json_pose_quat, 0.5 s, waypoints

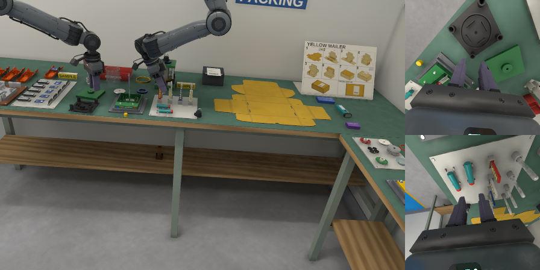R 149 -157 910, 0 -42 -91, 100 0 0, 28. L 137 155 893, 0 0 -100, 77 63 0, 30. Base. Camera -1240 -282 1501, 86 -5 -51, 0 -100 9
{"right": {"position": [0.149, -0.157, 0.910], "rotation": [0.150, 0.690, 0.691, -0.152], "gripper": 0.028}, "left": {"position": [0.137, 0.155, 0.893], "rotation": [0.001, -0.428, -0.904, 0.000], "gripper": 0.030}, "base": [0.000, 0.000, 0.000]}

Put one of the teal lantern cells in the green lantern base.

{"right": {"position": [0.149, -0.157, 0.886]}, "left": {"position": [0.137, 0.155, 0.869]}}
